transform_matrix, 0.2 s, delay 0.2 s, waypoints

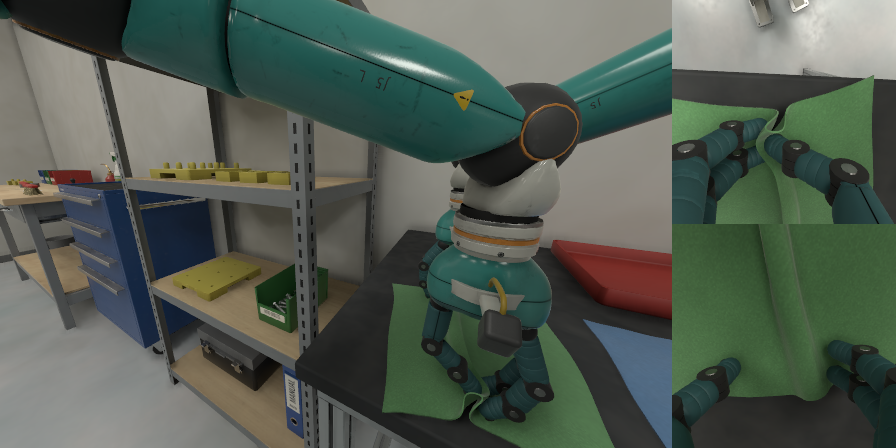R 561 -172 18, -1 -2 -100, 44 90 -2, 71, tips 0 -45 145, 12 44 147, -12 43 147. L 390 -106 18, 0 0 -100, 41 91 0, 0, tips 0 -7 139, 12 -20 146, -12 -18 146. Base. Head 5 15. Camera 201 8 234, 96 8 -26, 9 -100 0
right matrix: -0.898 0.439 -0.012 0.561 0.439 0.898 -0.016 -0.172 0.004 -0.019 -1.000 0.018; gripper: 0.071; thumb: 0.000 -0.045 0.145; index: 0.012 0.044 0.147; middle: -0.012 0.043 0.147
left matrix: -0.913 0.409 0.000 0.390 0.409 0.913 0.000 -0.106 0.000 0.000 -1.000 0.018; gripper: 0.000; thumb: 0.000 -0.007 0.139; index: 0.012 -0.020 0.146; middle: -0.012 -0.018 0.146
base: 0.000 0.000 0.000
head: 0.088 0.262

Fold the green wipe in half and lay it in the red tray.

right matrix: -0.898 0.439 -0.013 0.561 0.439 0.898 -0.016 -0.174 0.005 -0.021 -1.000 0.014; gripper: 0.072; middle: -0.012 0.044 0.147
left matrix: -0.916 0.402 -0.005 0.390 0.402 0.916 0.002 -0.107 0.005 0.000 -1.000 0.016; thumb: 0.000 -0.016 0.134; index: 0.012 -0.005 0.140; middle: -0.012 -0.003 0.140
head: 0.081 0.262
